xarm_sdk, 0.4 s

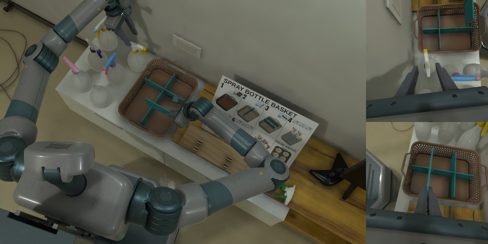R 512 -107 133, 10 50 -86, 98 -20 -1, 3. L 755 158 226, -3 -30 -95, -99 11 0, 51. Base. Camera -51 -335 1687, 33 10 -94, 32 -95 1
right.set_servo_cartesian([512.1, -107.4, 132.9, -179.6, -30.9, 78.0])
right.set_gripper_position(21)
left.set_servo_cartesian([754.6, 157.9, 226.0, 179.9, -17.7, -96.2])
left.set_gripper_position(336)
base.move(0.0, 0.0, 0.0)

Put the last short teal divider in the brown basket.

right.set_servo_cartesian([545.3, -27.2, 114.1, -180.0, -31.2, 77.8])
right.set_gripper_position(1)
left.set_servo_cartesian([754.6, 157.9, 225.9, 179.9, -17.8, -96.2])
